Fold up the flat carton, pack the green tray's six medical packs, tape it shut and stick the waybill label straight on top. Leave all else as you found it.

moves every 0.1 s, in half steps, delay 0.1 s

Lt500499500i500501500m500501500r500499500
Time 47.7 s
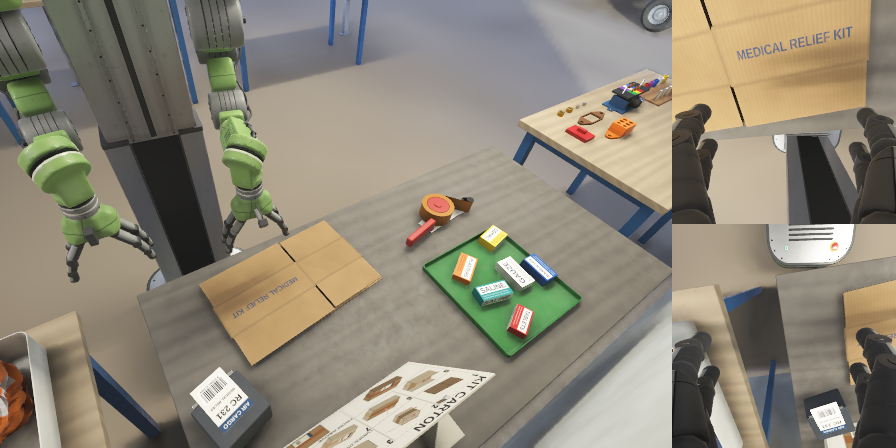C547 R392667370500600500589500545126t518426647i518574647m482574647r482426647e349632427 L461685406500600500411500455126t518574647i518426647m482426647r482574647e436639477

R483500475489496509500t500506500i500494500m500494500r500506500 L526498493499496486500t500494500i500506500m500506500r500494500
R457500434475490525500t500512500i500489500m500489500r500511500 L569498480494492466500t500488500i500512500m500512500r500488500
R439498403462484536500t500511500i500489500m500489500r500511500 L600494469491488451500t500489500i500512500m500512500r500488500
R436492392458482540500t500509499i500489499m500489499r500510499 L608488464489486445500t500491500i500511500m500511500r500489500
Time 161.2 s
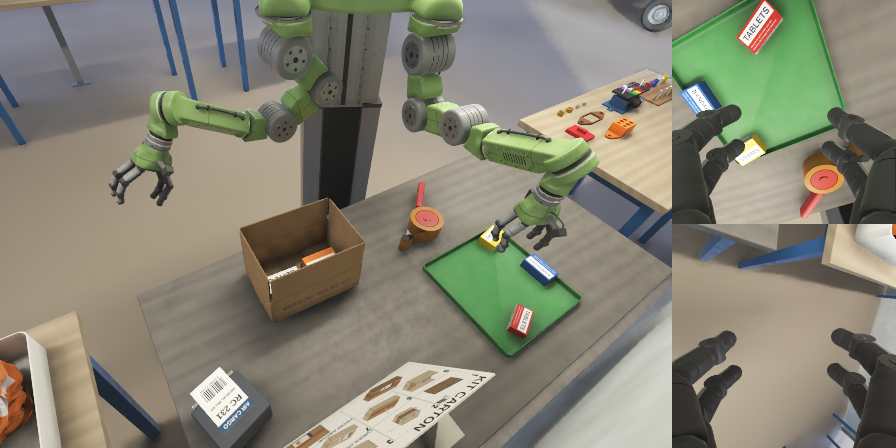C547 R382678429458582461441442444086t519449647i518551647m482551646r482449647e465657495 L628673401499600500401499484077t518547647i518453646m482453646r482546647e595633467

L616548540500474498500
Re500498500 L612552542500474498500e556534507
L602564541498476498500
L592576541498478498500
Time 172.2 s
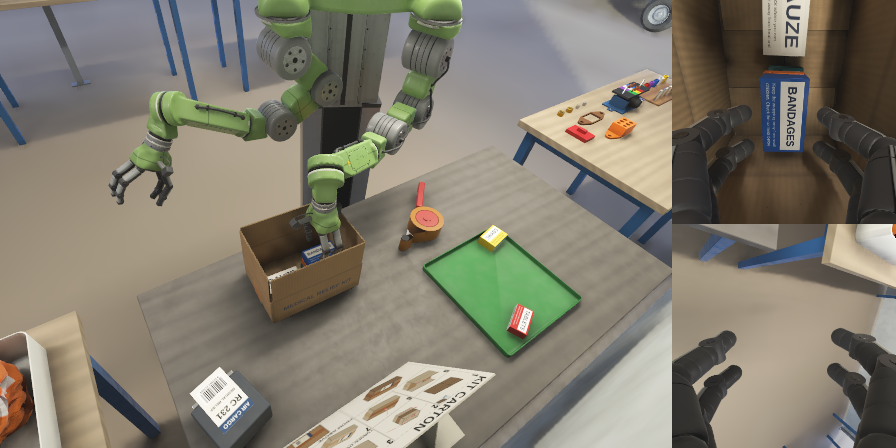C547 R381678429458582461441443444086t519449647i518551647m482551646r482449647e466656495 L503695411500600500450500587058t518537646i518463646m482463646r482537647e544647475

L522370491502520500500t500512500i500488500m500488500r500512500
L553396481502546500500
L582426472500568500500
L608464468500580500500
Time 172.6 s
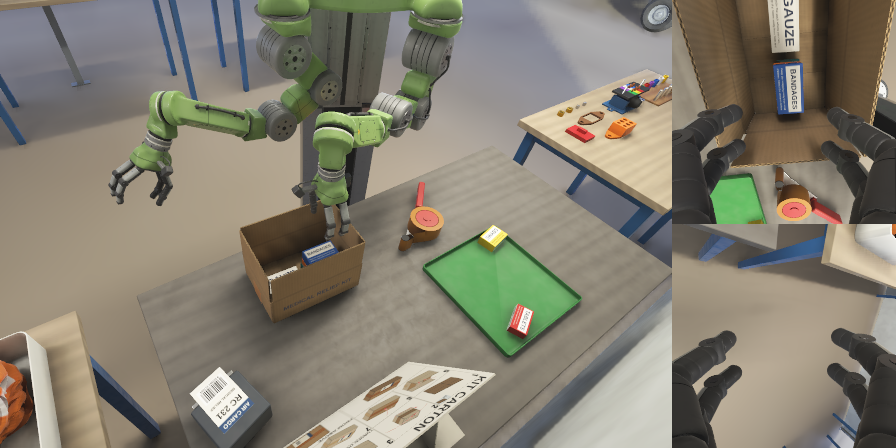C547 R381678429458582461441442444086t519449647i518551647m482551646r482449647e466657495 L507669409500600500465500593079t518548647i518453647m482453647r482547647e545632472

L622494472500580500500
L629518481500580498500
L627526489500578498500
L626534497500578498500
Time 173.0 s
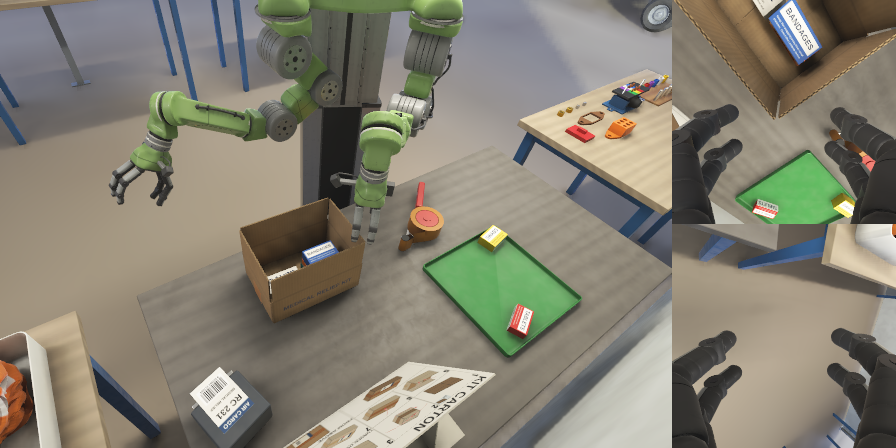C547 R382678429458582461441443443086t519449647i518551647m482551646r482449647e466657495 L531666403499600500520501598082t518549646i518451646m482451646r482549647e555632471

L626536503500576500500
L628538509500574500500
L627536515500574498500
L625536523500574498500
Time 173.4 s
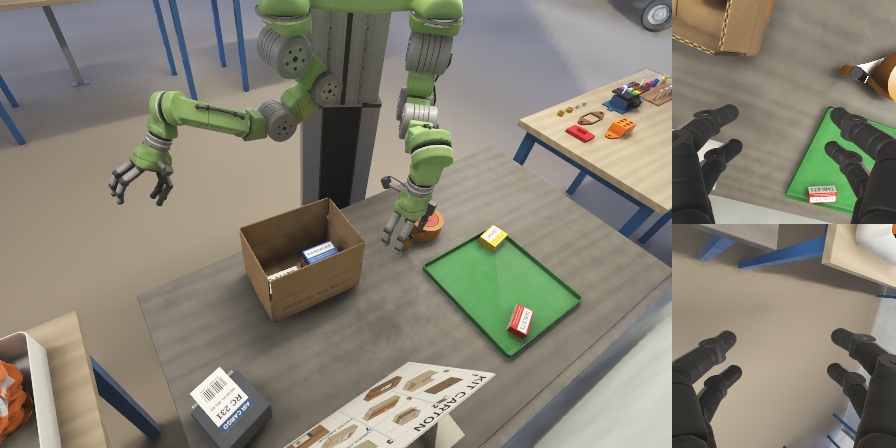C547 R381678429458582461441443444086t519449647i518551647m482551646r482449647e466657495 L557674403499600500567501574082t518549646i518451646m482451646r482549647e566639474

L623534529500572498500
L622534535500570498500
L622532541500568498500
L620530548500566498500
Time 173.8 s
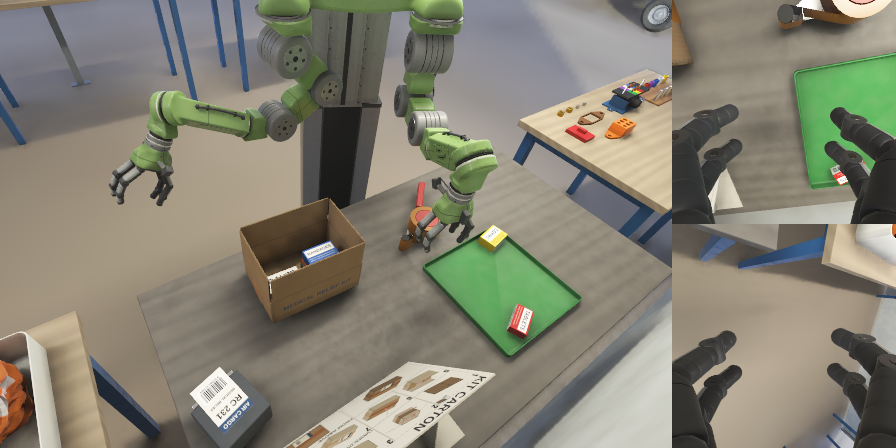C547 R382678429458582461441442444086t519449647i518551647m482551646r482449647e466657495 L582681408499600500595501532083t518549646i518451646m482451646r482549647e574646479

L617528554498566498500
L613528560498564498500
L611528564500562498500
L608528570500560498500
